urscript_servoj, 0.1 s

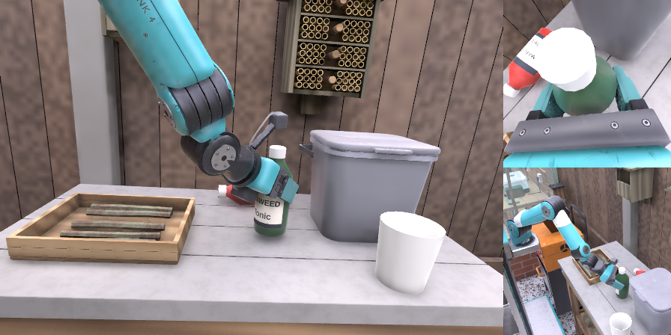R joints 62 56 99 -17 -32 -18, 590 -622 105, 61 -61 -51, -71 -71 0, 66. Torso joints 638. Camera 62 -542 284, 96 -6 -26, -5 -100 7
servoj([1.0753, 0.9802, 1.7194, -0.2944, -0.5553, -0.3074])
rq_move(77)
set_torso([0.638])

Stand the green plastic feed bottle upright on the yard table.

servoj([1.0759, 0.9909, 1.7153, -0.2966, -0.5623, -0.3107])
rq_move(100)
